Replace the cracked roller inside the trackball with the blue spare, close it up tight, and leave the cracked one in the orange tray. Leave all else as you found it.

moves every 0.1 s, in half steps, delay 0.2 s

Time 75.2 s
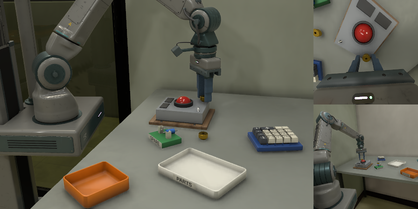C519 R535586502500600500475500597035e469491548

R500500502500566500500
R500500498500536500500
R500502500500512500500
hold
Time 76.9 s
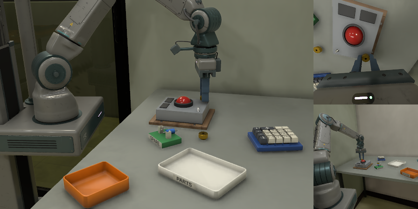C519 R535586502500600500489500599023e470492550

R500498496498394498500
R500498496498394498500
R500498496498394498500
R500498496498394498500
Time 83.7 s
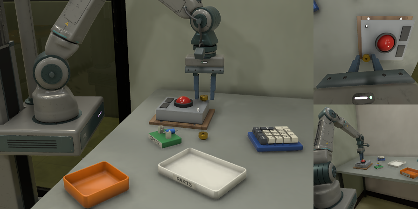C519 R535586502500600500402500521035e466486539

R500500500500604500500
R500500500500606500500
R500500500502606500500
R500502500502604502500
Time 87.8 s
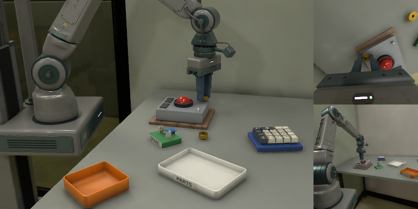C519 R535586503499600500441499420023e464485532

R506498496500394498500
R506498498500396498500
R506498498500396498500
R506498498500394498500
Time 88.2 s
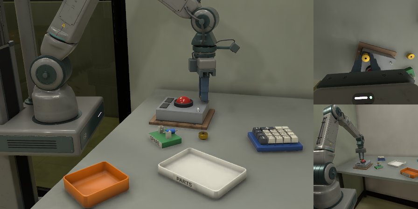C519 R534586502499600500516500401023e462484527

R504498500500394498500
R504498500500394498500
R504498500500394498500
R502498500500396500500
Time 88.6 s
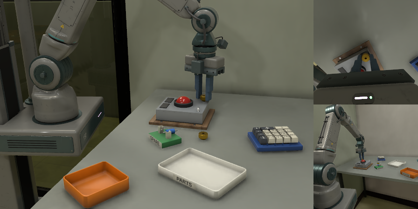C519 R535586502499600500582500443023e461483522

R502498502500396500500
R502498502500394500500
R500498502500394500500
R500498500500394500500
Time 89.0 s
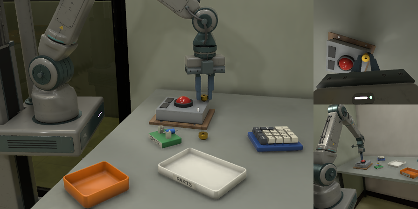C519 R535586502500600500598500519023e460483517

R500498500500394500500
R498498500498406500500
R498498500498422500500
R498498500500448500500
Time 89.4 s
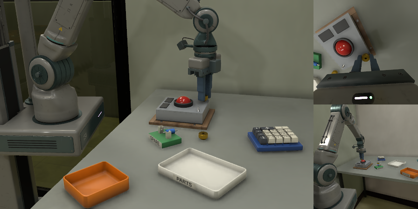C519 R535586502500600500556500583023e459484512

R500498498500478500500
hold
R498498498498500500500
hold
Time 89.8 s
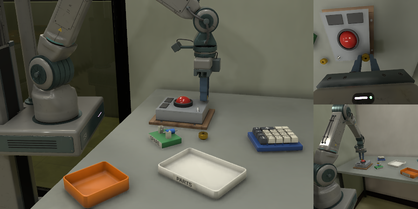C519 R535586502500600500527500596023e458484510

hold
R498498500500500500512
hold
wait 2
R500500500498514500500
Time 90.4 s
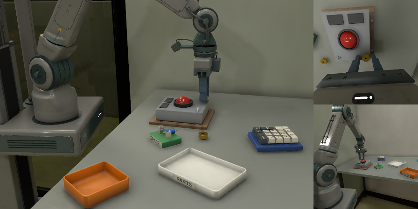C519 R535586502500600501527499596035e458484509

R500500500500538500500e503498516
R500500500500564500500
R500500500500588500500
R500500500500600500500
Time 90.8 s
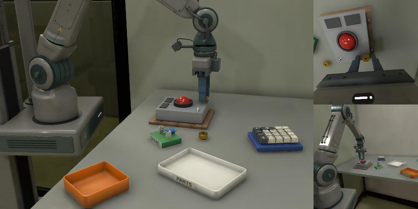C519 R535586502500600500535500594035e458484511

R500500500502604500500
R500500500502604500500
R500498500500604500500
R500498502500604500500
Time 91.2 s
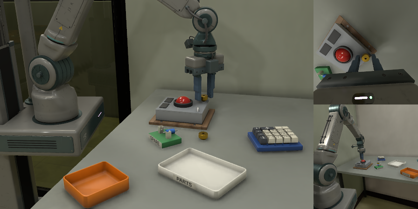C519 R535586502500600500590500543035e459483515

R500500502500604500500
R500502500500604500500
R500500500500606500500
R500500500500606500500
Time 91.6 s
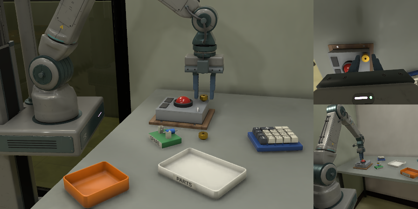C519 R535585502500600500594500466035e460483520

R500500500502604500500
R500500500502604500500e507502526
R500500500500604500500
R500500502500594500500
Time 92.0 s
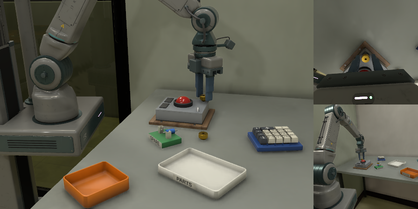C519 R535586502500600500542500409035e461483524

R500500498500576500500
R500500498500550500500
R500500502500522500500
hold
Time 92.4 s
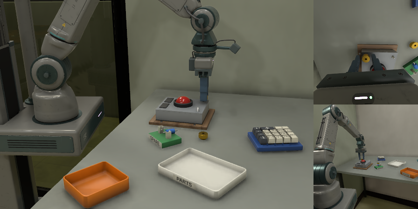C519 R535586502500600500474500403035e462484529

hold
R500500500500500500491
hold
R500500500500500500491
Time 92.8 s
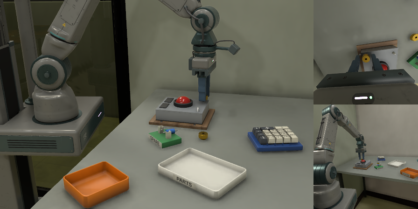C519 R535586502500600500464500407035e463484529

hold
R500500500500494500500
R500500500500472500500
R500500500500446500491
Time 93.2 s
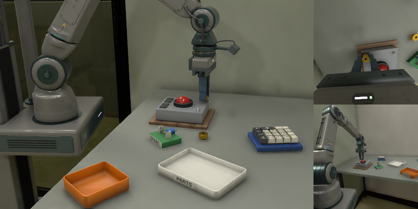C519 R535586502500600500464500407023e463484529

R500500498500418500500
R500498498500400500500
R500498498498394500500
R500498498498392500500
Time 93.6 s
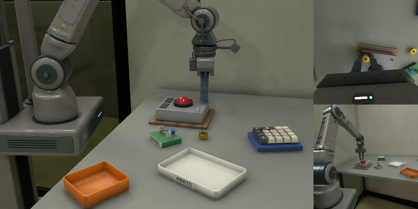C519 R535586503500600500493500400023e462483527

R500498498498390500500
R500498498498390500500
R500498498498392500500
R500500498498392500500
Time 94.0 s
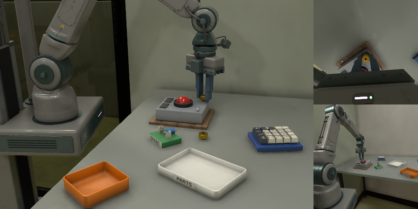C519 R535586503500600500575501433023e461483522

R500500498500390500500
R502500498500390500500
R502500498498392498500
R502500498498392498500
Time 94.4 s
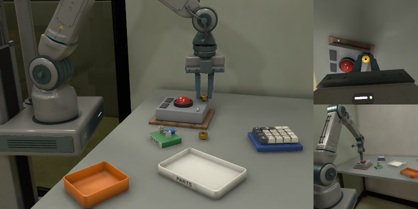C519 R535585503499600500600501499023e460483517

R502500498500392500500
R502500498500398500500e497502486
R502498498500428498500
R502494498498460498500
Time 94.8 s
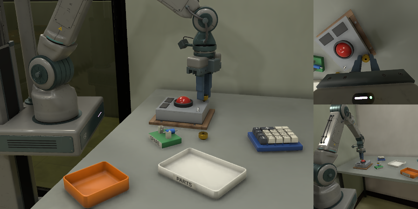C519 R535585503499600500561500579023e459483512

R502496498498482500500
R502498498
hold
hold
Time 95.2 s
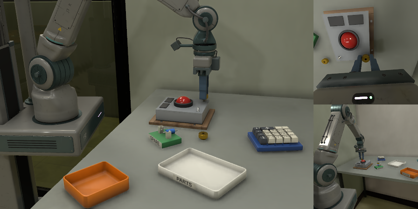C519 R535585503500600500528500596023e458483511

R502496498
R502492498500502498500
R504480502500506498500
R506470506500514498500
R511466515500532500500
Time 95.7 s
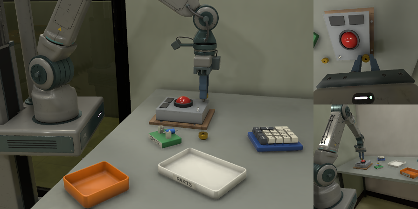C519 R535584503500600500527500596023e458483511

R517470523500550500500
R526484533500568500500
R530498541502582500500
R530514541502588500500
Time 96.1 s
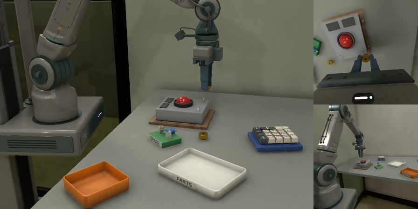C519 R538577505500600500548500588023e457482514

R528526535500590500500
R526536533500592500500
R524542531502590500500
R519544525500578498500
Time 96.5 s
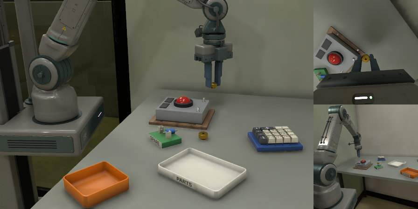C519 R544580513500600500591500541023e463485519

R515546519500564500500
R511544513500544500500
R506540506500526500500
R500530502
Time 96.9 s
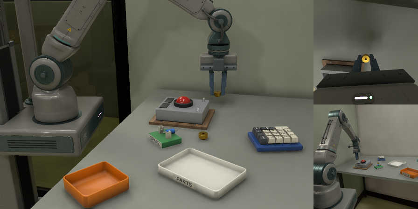C519 R548588519500600500599500488023e470489524

R502520500
R500512500500500500500
R500506500
R500502500
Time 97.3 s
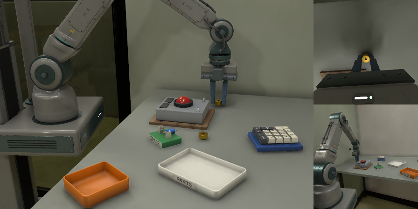C519 R549596520500600500596500472023e474492525

R500502500
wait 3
R500502500500500500517
hold
hold
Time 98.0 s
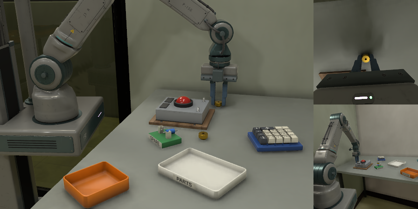C519 R549597520500600500596500472023e474492525

hold
R500494500500502500500
R498484500
R496466496500510500500
R490446491500526500500
